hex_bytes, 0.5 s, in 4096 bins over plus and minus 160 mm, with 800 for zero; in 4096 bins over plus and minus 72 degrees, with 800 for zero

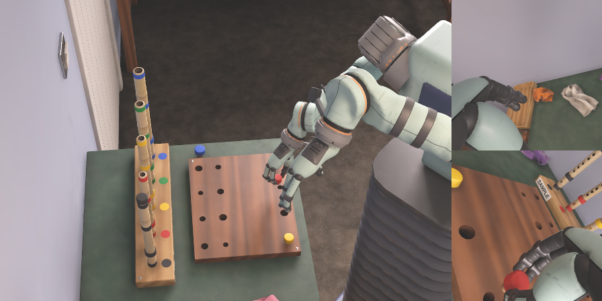R 128 1617 1251, 0 100 0, -82 0 -57, 16, tips 13 23 104, 20 53 105, 5 52 105. L 129 1071 804, 0 100 0, 69 0 73, 81, tips 13 10 103, 18 -89 104, 3 -90 105. Base. Camera 1668, -1 77 64, 100 1 0

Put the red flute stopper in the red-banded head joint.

72BCE93E4800800800FAD8008008008008008008008008008077F4805800800800000800800800800800800800800800800800800
